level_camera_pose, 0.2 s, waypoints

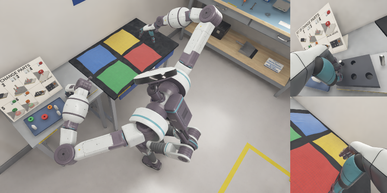R 97 1199 1406, 0 100 0, -87 0 49, 119, tips 21 -14 152, 30 130 154, 6 130 155. L -460 1264 789, -7 100 -1, 96 6 -27, 0, tips 22 -46 152, 29 -61 153, 6 -70 155. Base. Camera 2158, 6 84 54, 100 -7 0
R524800601500600500413500549119t500500500i500500500m500500500 L385816447493600499596506473000t500500500i500500500m500500500 B500500500

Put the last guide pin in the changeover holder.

L385819447494600499596505473000t498491497i500499500m500511495
